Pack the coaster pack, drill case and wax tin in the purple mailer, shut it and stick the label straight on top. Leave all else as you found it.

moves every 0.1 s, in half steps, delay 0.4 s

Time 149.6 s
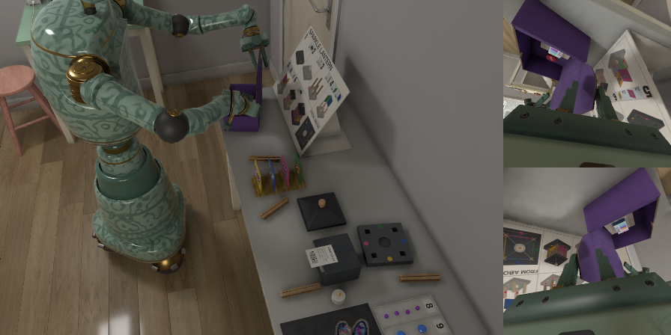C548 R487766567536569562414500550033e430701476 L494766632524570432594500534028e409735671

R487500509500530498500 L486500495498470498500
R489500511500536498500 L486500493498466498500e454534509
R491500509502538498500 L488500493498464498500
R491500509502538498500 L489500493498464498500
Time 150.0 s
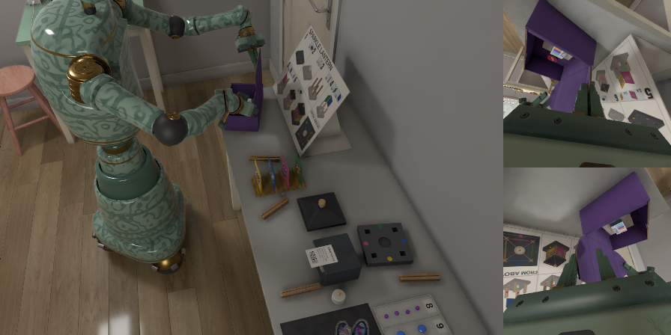C548 R483766568541570559418500558013e429705474 L490766632531570435591499542002e402740675

R491500509502538496500e506532530 L488500493498462496500
R491502511502538496500 L488502493498462496500
R491500511502536496500 L489502493498464496500
R491502511502536494500 L489502493498464496500
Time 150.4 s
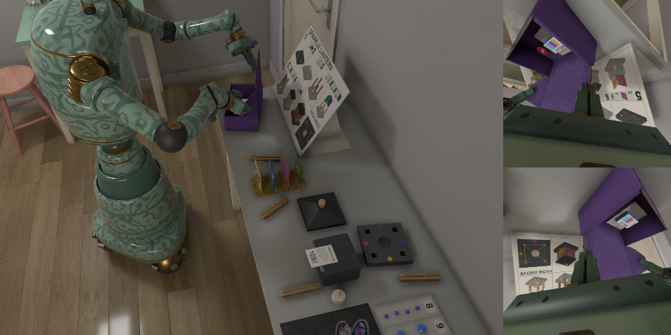C548 R481766570556569547435501576002e428712476 L487766631546568444578499562002e394745677

R493502511503536492500 L489504493498464494500
R493502511503536492500 L489504493498464494500
R493502511503536492500e500540556 L489504493496464494500e473538448
R493504511503536490500e496542558 L489506493495464492500
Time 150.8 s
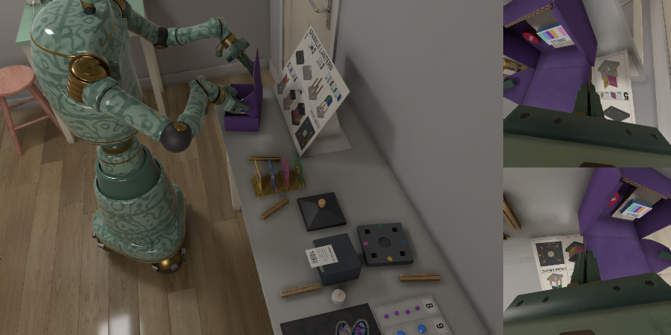C548 R478766572570566527462503593002e430722486 L485766629565565461554497584002e384753674

R493504511503536488500e488546559 L491508493495466490500
R493504509505534486500e480548557 L490508495493466488500
R491508509505530480500e475546554 L488512495493468484500
R488510507504528476500e473542548 L488514497493472478500
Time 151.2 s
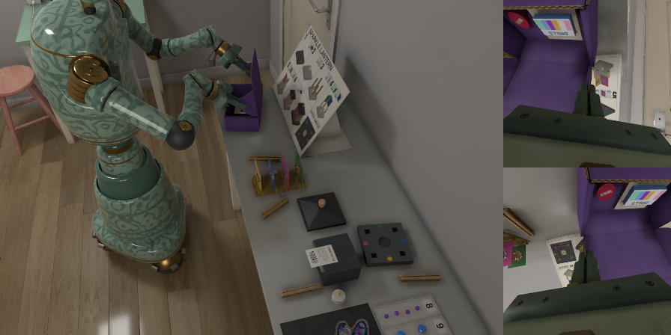C548 R477767575579560507489502599002e429731499 L482767626577559478528498596002e378761663

R486514505502520470500e474536536 L486518501494480474500
R486516503500510466500e477528522 L484522505496488468500
R486518499498504462500e479524515 L484524507498494466500
R486518497498504462500e481522515 L486524507498496466500
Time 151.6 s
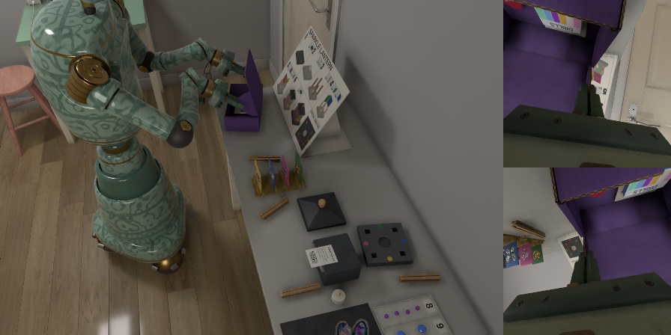C548 R475769578587548490513498599002e424741511 L480769624588547494506502600002e368767651

R488518497498502466500e481520515 L489522509498496470500
R492514497498502472500e477522512 L491520509498496476500
R496508496499502484500 L494514506499496488500
L496510506500494500520
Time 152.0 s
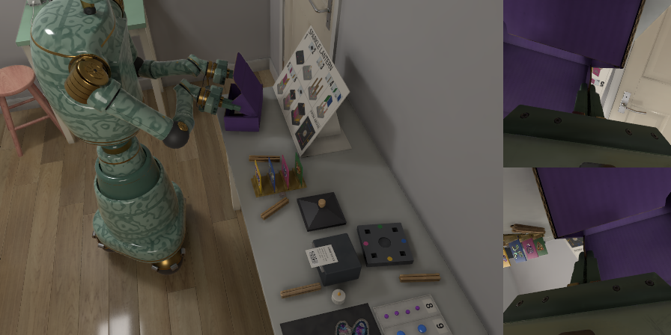C548 R472772578595527486515496599002e421745514 L477772624597525496503505600002e358769649

R500498496
L500502500500498502500
hold
L498498498
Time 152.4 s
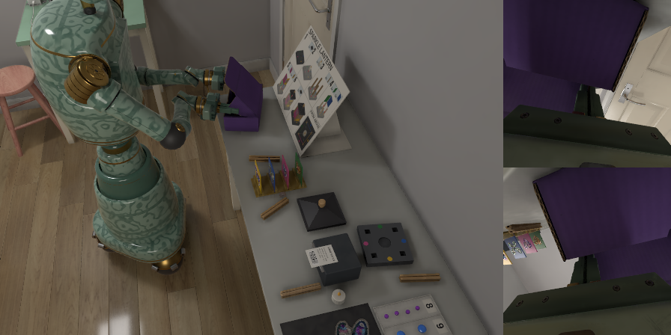C548 R471775578598511486515495599002e418749517 L476774624599509495504506600005e350770641

L484496499502500502500
L466494500506504504500
L450488505512510505500
L442480508517514509500
L457472511521518513500
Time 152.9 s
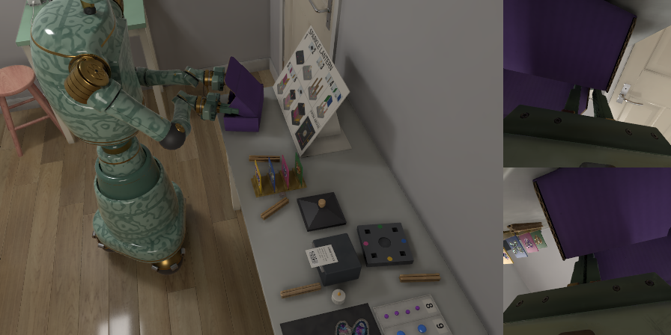C548 R471775578598511485516495599002e417749517 L476775625599511497503505600022e350770640

L475464514525522514500
L485462517527522514500
L487462517529522514500
L489460513529522516500
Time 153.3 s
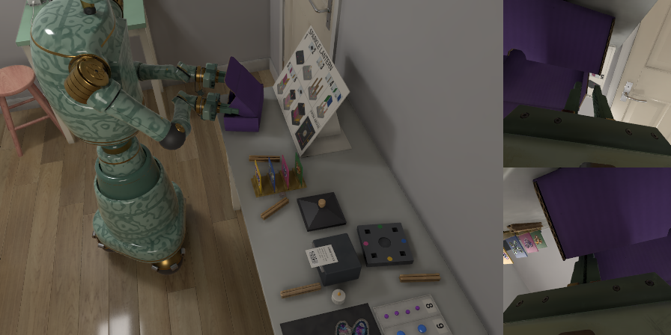C548 R471775578598511485516495599002e417749516 L464772626598517491510495599022e343766659

L493458511527522516500
L494454506527522514500
L498452504527522514500
L500452502527522516500
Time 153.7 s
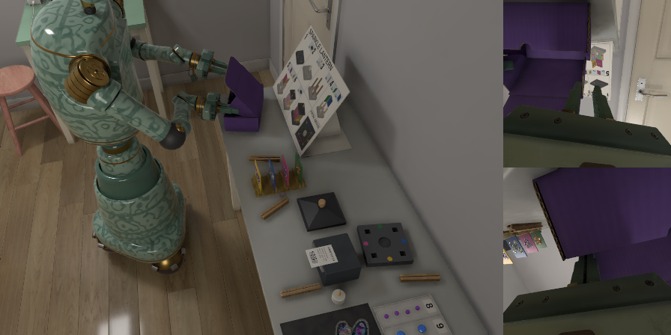C548 R471775578598511485516495599002e417749516 L461765630594529481525479594022e348758678

L502450500527522516500
L502448500527522516500
L502450498527522516538
L505454492525522516500
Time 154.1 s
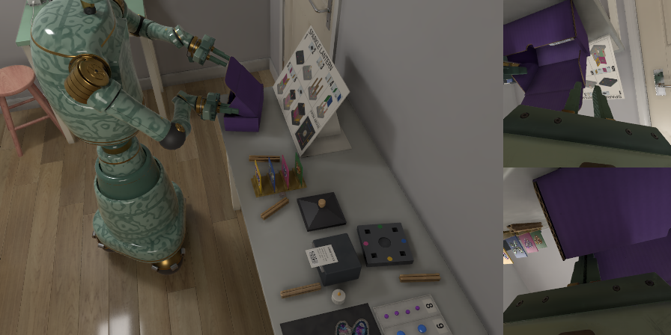C548 R471775578598511485516495599002e417749516 L460754632585546474545463581022e364740697

L509460483525522516500
L512470469527522516500
L513478457527522516500
L517482449527522514500
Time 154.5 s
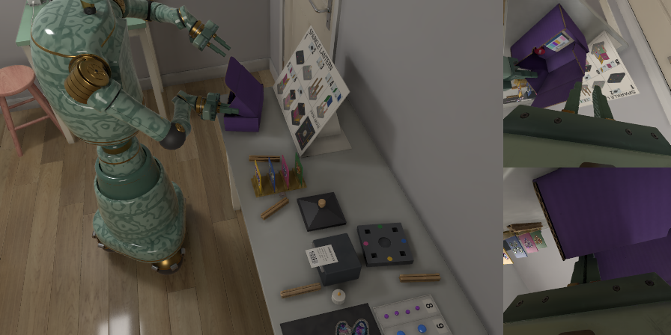C548 R471775578598511485516495599002e417749517 L461744632574561472562454563049e378728701

L519484447527520514500
L518486445525520516500
L520488445525522516500
L522494444527522514500
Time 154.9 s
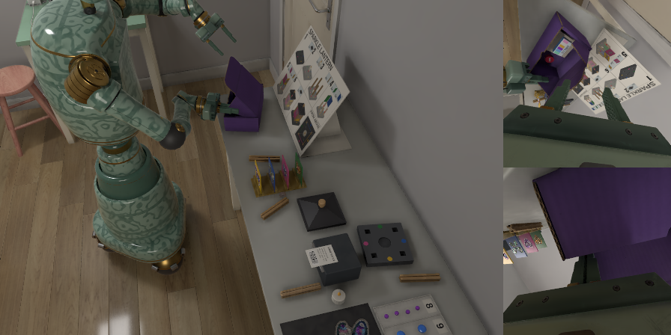C548 R471775578598511485516495599002e417749517 L463738626563573474575451545060e391725697

L526500444527520514500
L529508446527520514500
L529514450525520514500
L520520467519516511500
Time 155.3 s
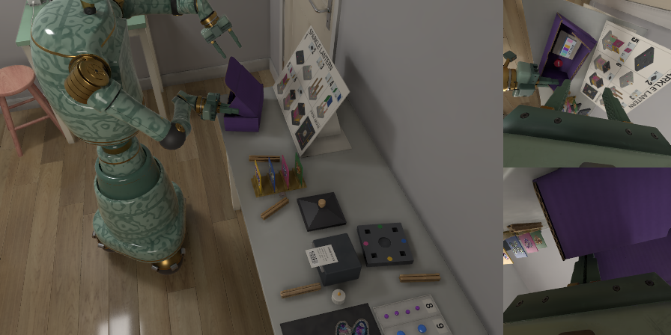C548 R471775578598511485516495599002e417749517 L468735613548586482587455518060e414715680

L507524486512510507500
L500516498506506504500
L500506500
hold
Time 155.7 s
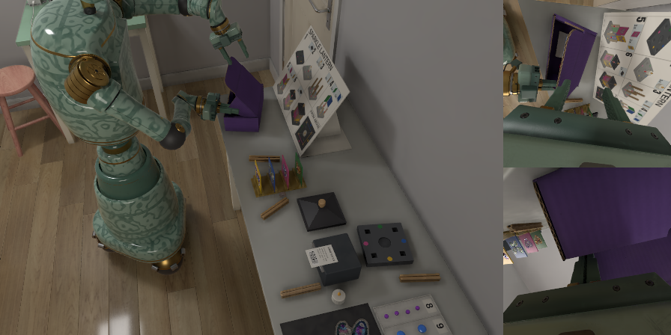C548 R471775578598511485516495599002e417749516 L474737603538592493593462498060e422710668

hold
hold
hold
L490510501500502500500
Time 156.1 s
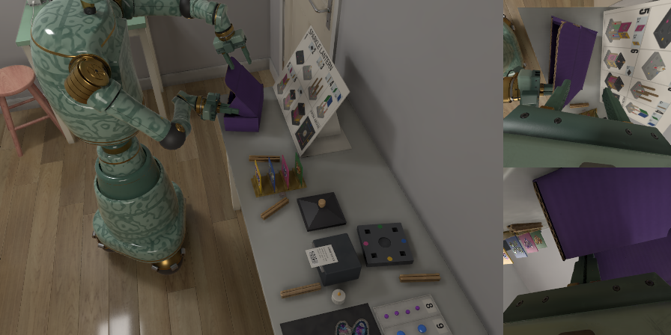C548 R471775578598511485516495599002e417749516 L475741601534594497594466491060e424710664

L484520503500506502500
L478528503500504506500e492522505
L474534504503502512500
L476540502503500516500
L482544501501500516500
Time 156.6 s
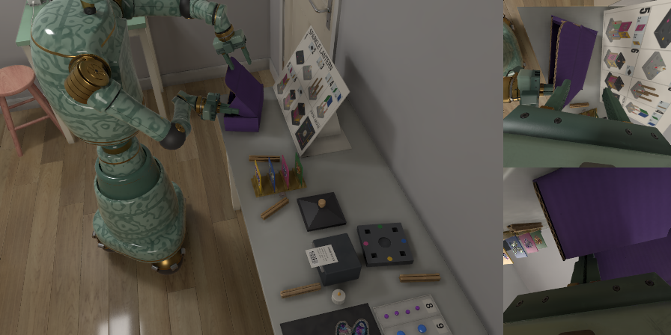C548 R471775578598511485516495599002e417749516 L474742601534594496594466490060e423712665

L488548501501500514500
L496548500503500514500
L502546500503500512500
L508542497501500510500
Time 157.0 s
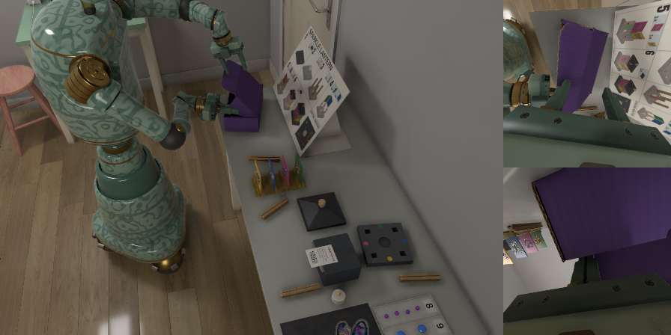C548 R471775578598510485515495599002e417749517 L470748602527596497596473488060e422715665

L512538497501500510500
L514534497501500512500
L516532497503500520500
L516530497504500528500
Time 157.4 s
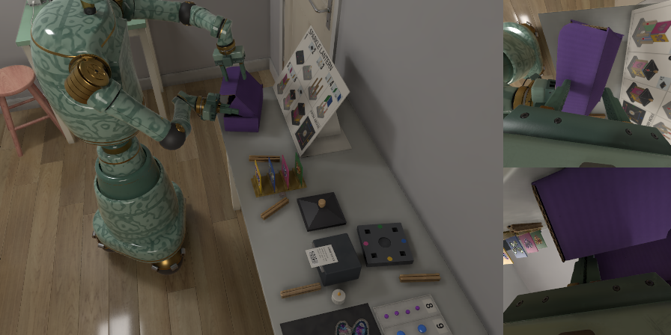C548 R471775578598511485515496599002e417749517 L469758602516599498598484488060e422718663

L512522497502500528500
L508516497502500524500
L506510500501500512500
R498498500502500498518
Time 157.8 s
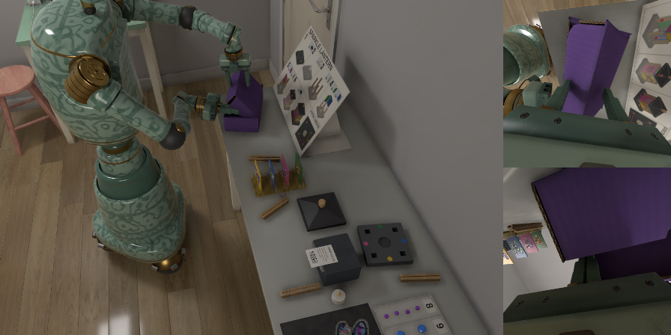C548 R471775578598511485516495599002e417749517 L472764602505600500599495488061e424719657

hold
hold
L500502500500500500500
R498500500
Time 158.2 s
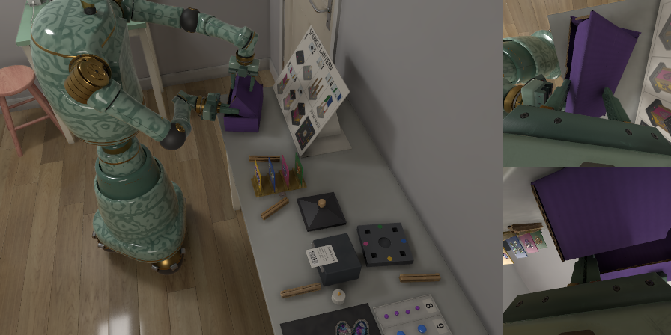C548 R471775578598511485516495599002e417749516 L474768601487599501598513488061e426717648

R484498499
R466496498 L500502500500500498497
R446494496498500500500e461532487 L498506502499500492509
R435492488494498500500e457532481 L496510502499500486490
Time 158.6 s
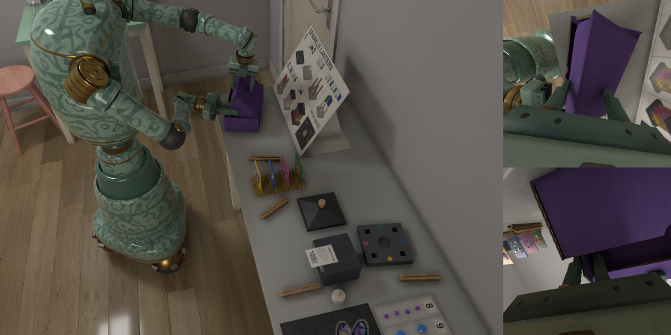C548 R471775578598511485516494599020e417749517 L474768601487599501598514488061e426717648

R452490471484494501500e481512461 L492512501499500482500
R481490453474490500500e506490443 L490514501499500482507
R496492442470488500500e520476435 L490516501499500484500
R502490440468488502500e524466432 L492516503499500484500
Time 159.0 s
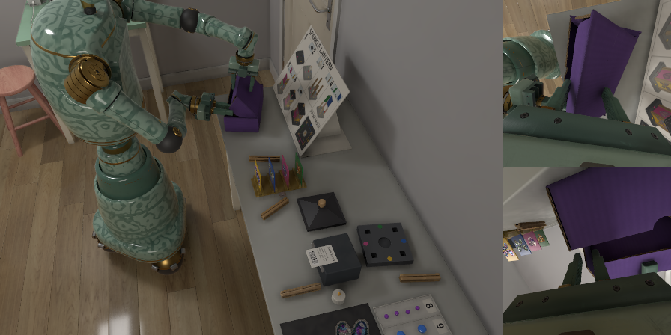C548 R464774578598511485516495599020e412753515 L474768601489599501599511488060e426718649

R504490440466488502500e522462434 L492516503497500482500
R504490442466488502500e520458437 L492518503497500482500
R504492442466488502500e518454439 L494518502499500484500
R504492442468490502500e516452443 L494516502499500488500
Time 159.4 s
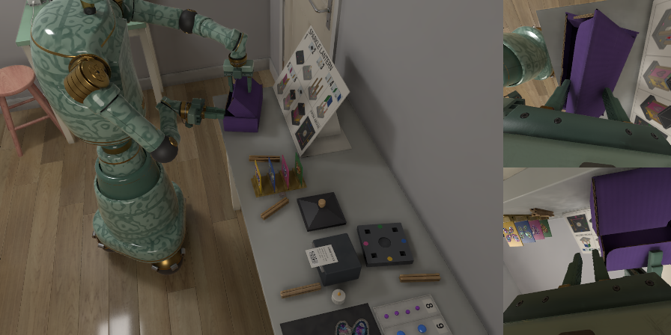C548 R457772569599509490508512599020e412752504 L472770601503600500599497488060e423722655

R503494454474492502500e513460457 L496512502500500494500
R502494468482494501500
R501496484490496501500
R502498494
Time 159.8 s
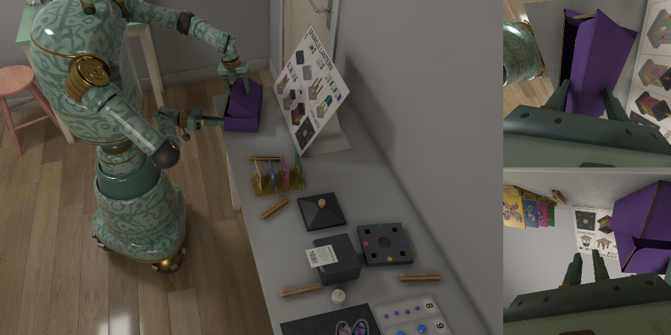C548 R458770554599510499497540592020e417740486 L471773602518598497598482488061e418728661

hold
R500500500
hold
hold
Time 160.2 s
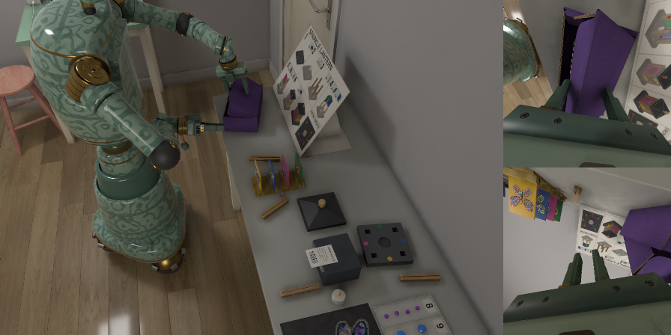C548 R458769548599511502493550586020e419736482 L470774602520598497597480488061e418728662

hold
hold
hold
R502500500
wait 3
R503500486494498500510 L498510502500498494500
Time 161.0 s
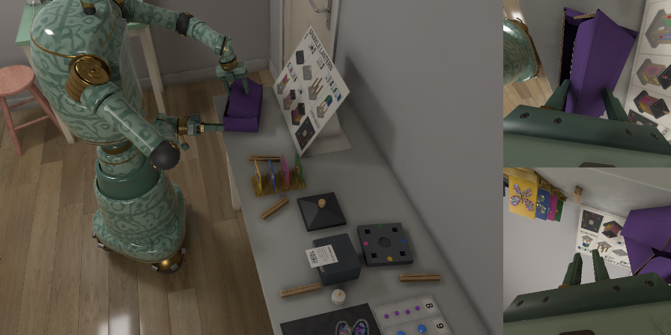C548 R458769548599511502493550586020e419736481 L470774602520598497597480488061e418728662

R506500468486496501500 L496516502499498484500
R512500443478492501500e507448455 L496522502499500480500
R517500421472490502500e504426442 L494522502499500480500
R520500408468488502500e485426429 L494520502e478524507
R520500407466488502500e463436420 L492516503502500504505
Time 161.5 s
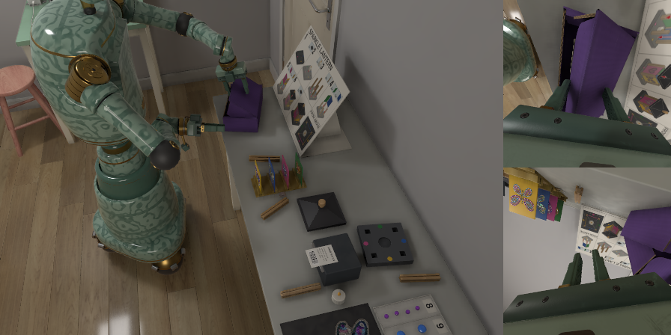C548 R459769546599511502493552585025e419734480 L470774602522597497597477488061e417729663

R520502407466488502500e447444421 L490514503503500520500
R520502408466486502500e437448426 L490510503504500532500
R518502409466486502500e429454432 L492508503504500536500
R518502407466488502500e422462441 L494510502504500538500
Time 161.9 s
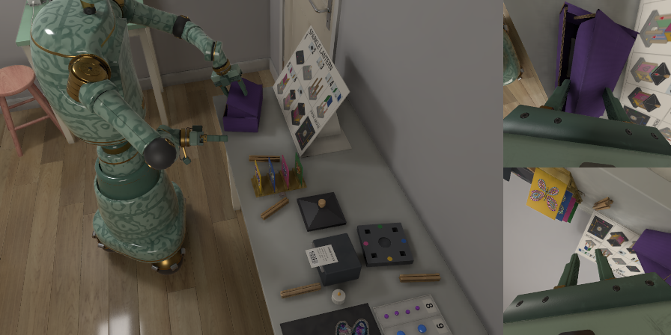C548 R462769531599513507486567572030e418721468 L469778602536593495593464489061e412734666

R520502407466488502500e421466449 L496512500504500538500
R524504404466486504500e425472461 L496514500504500536500
R534506404466488504500e438478472 L496520500504500532500
R542510405468488502500 L498522500504500528500
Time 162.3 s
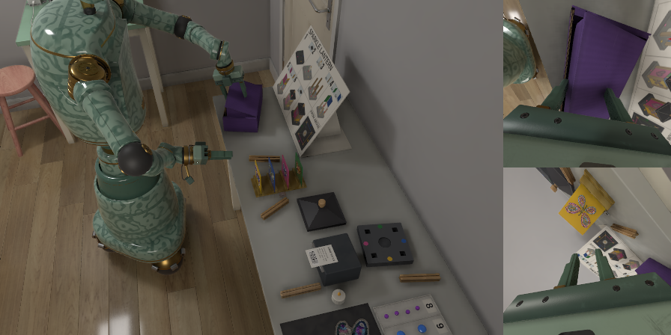C548 R466770510598517513478583551030e405709452 L467779602519598497597481488067e415732662

R552514408474490502500 L498522500503500520500
R563516414478492503500 L498518500
R569518421480492503500 L498498500500500502500
R573516425482494501500 L498478500497500490500
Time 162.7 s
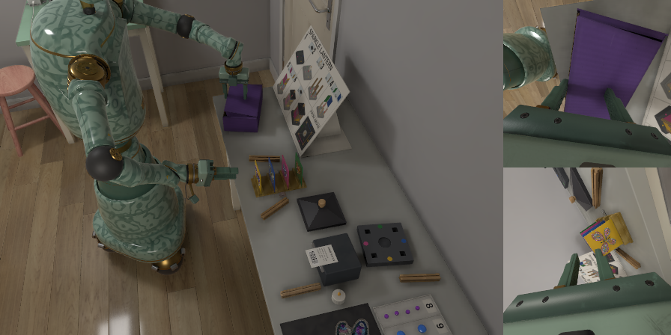C548 R472770489596523517473593525030e389703443 L467779602497600500599503488068e420727656

R574516429486496501500 L504454498497500480500
R570516437488496501500 L516440497498500476500
R553514454490496501500 L540444495499500482500
R534510472494498500500 L562458494499500492460
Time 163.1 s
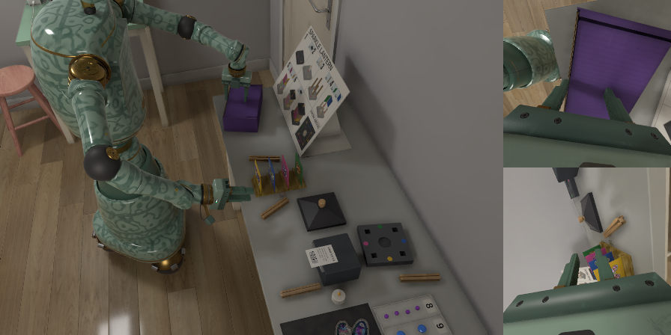C548 R485774470594528520471595506030e390703443 L467781602491600501599510488066e421727653

R517504487 L554474492500500498460
L534484494498500498460
L516492499498500498474
L506496502
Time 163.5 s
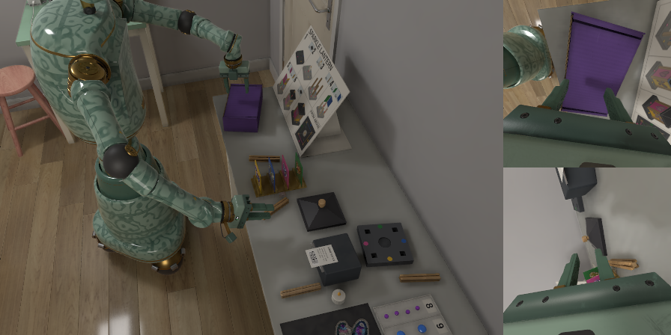C548 R500778455593531521470595494030e401707450 L473769601506600499599494488063e423721655

hold
hold
hold
R498498500498500500500
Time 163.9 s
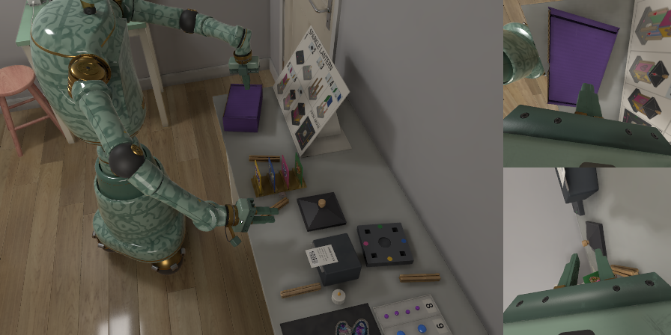C548 R501778454593531520470595494030e402708450 L480766600507600499599493488000e425720652

hold
hold
B500499500
B502493500
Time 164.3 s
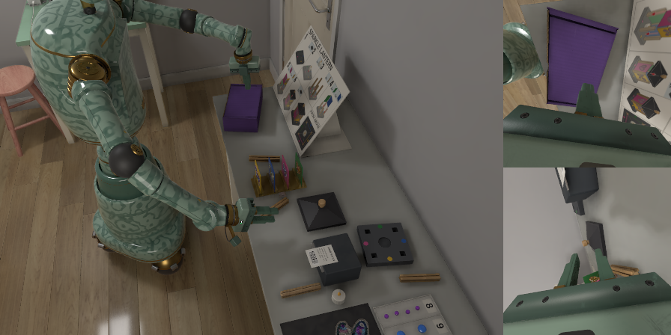C548 R501778454593531520470595493030e402708450 L480766600507600499599493488000e425720652

R500500500 B505481500
B509467500
L501500492 B511456500
B513450500
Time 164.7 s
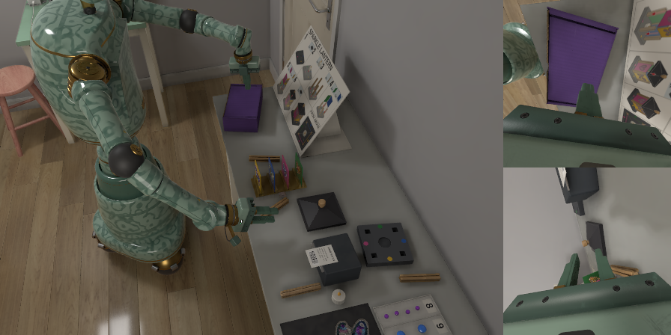C548 R501778454593531520470595493030e402708450 L480766600507600499599493488000e425720651

B514447501
B513449501
B512455500
B510464500
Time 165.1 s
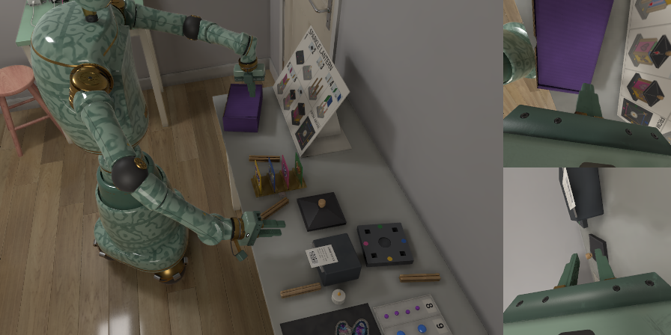C548 R508779435593531520470595493030e408708432 L487766582507600499599493488000e431720633

R498496504500500500500 L498498504500500500500 B506475500
B502489500
R496494504
hold
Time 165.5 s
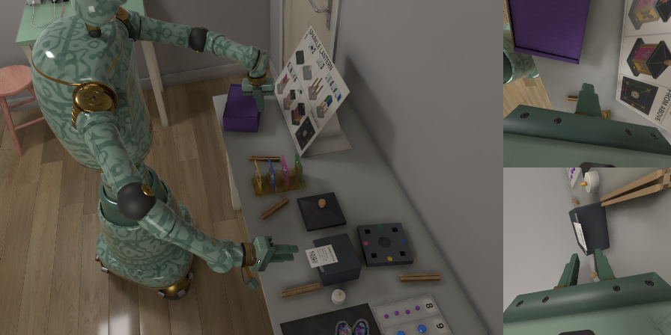C548 R515779416593531520470595493030e416708412 L494766562507600499599493488000e438720614

hold
hold
hold
hold
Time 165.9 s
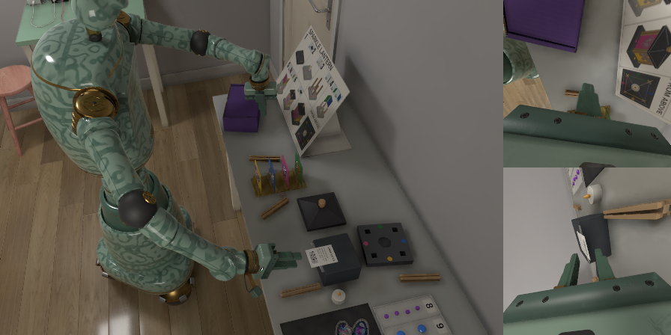C548 R516778414593531520470595493030e417708409 L494766560507600499599493488000e439719611

hold
hold
hold
R508500503
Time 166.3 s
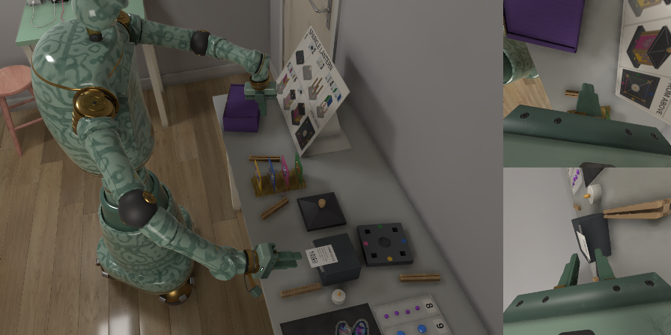C548 R516778414593531520470595493030e416708410 L494766560507600499599493488000e439719611

R518502507
R531506510
R537508512
R531508510
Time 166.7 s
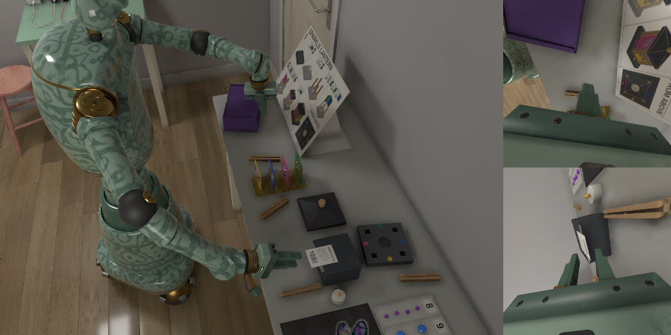C548 R516778414593531520470595493030e416708410 L494766560507600499599493488000e439719611

R522506507
R514504503
hold
hold
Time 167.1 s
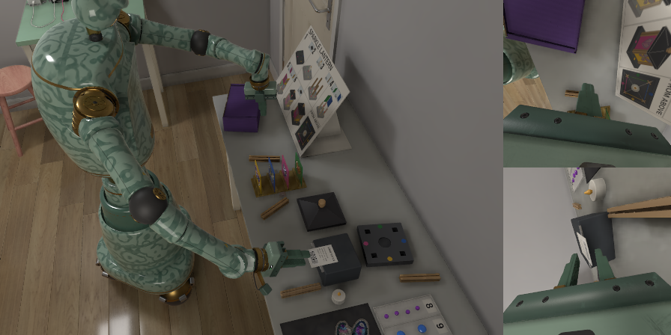C548 R523780416593531521470595493030e422710414 L495766560507600499599493488000e439719611

R500498498500500500470
hold
hold
hold
